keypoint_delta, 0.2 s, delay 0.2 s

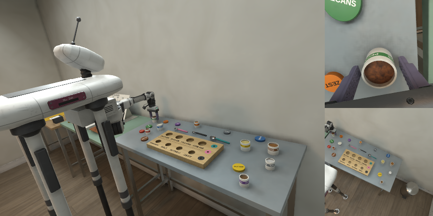R -173 611 1619, 1 100 -1, -74 1 67, 68. Base. Camera 649, -5 31 95, 99 16 0

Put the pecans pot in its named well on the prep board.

R500501500479501519521500481
